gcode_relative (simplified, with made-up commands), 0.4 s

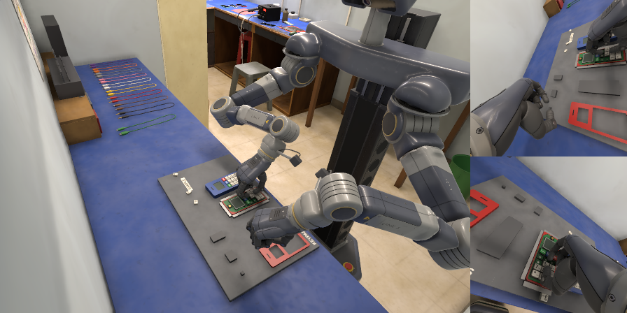R 403 -4 24, -1 4 -100, 100 -9 -1, 6, tips 18 31 106, 19 61 108, 7 44 64, -10 42 57, -22 41 52. L 505 204 104, 0 0 -100, -65 76 0, 7, tips 18 -31 106, 18 -63 107, 7 -43 74, -10 -40 66, -22 -39 60. Base. Camera 805 496 673, -44 -66 -61, -85 53 4

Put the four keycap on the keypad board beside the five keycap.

T1 G91 G1 X12.7 Y-6.2 Z11.7 A0.0 B0.1 C-1.5 S5.1
T1 M100 (thumb) 1.0 -0.4 0.3
T1 M100 (middle) 0.0 0.0 5.2
T1 M100 (ring) 0.1 -2.1 5.2
T1 M100 (little) 0.0 -1.2 3.6
